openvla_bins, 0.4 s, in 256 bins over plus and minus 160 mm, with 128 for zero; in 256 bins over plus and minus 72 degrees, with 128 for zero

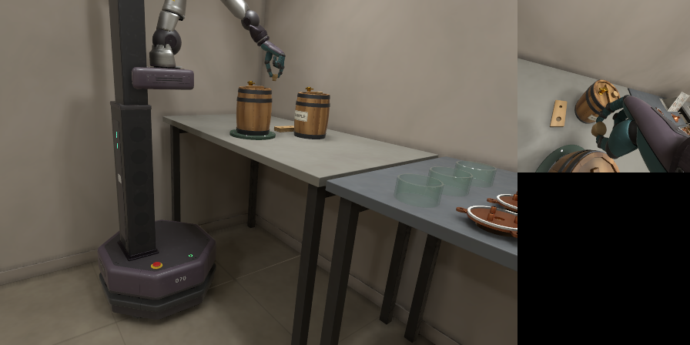R 69 -425 1439, -4 96 28, 100 3 4, 8, tips 12 31 123, 26 63 125, 7 45 62, -10 43 56, -22 42 51. Base. Camera 1073, 6 -95 -29

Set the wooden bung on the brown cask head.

107 135 97 129 104 120 0 131 128 127 129 127 128 128 128 128 128 128 128 128 128 128 128 128 128
